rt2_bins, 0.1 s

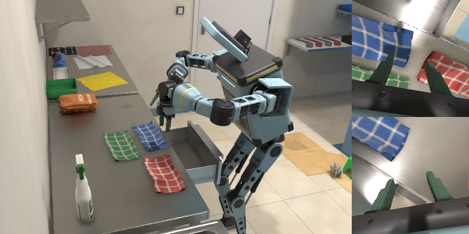R 488 -225 972, 65 19 -73, 61 -70 37, 60. L 537 115 1030, 5 1 -100, -16 99 0, 60. Base. Camera 989 1585 1887, -29 -84 -46, -95 31 3

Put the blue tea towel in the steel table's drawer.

0 131 132 129 129 136 121 116 129 127 126 128 128 126 115 128 128 128
